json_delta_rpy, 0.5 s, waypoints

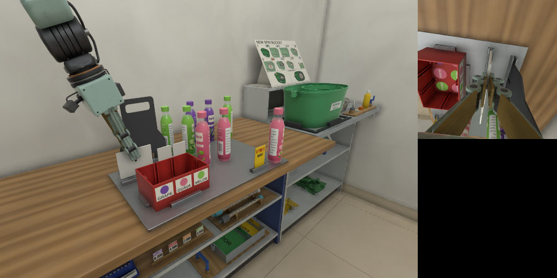R 518 -510 108, 0 -32 -95, 100 0 0, 3. Camera -124 -317 383, 74 -57 -35, -62 -79 -3

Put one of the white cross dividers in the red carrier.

{"arm": {"position": {"x": -40.3, "y": -4.8, "z": 72.9}, "rotation": {"roll": -0.1, "pitch": 0.2, "yaw": 30.6}, "grip": 0.00}}
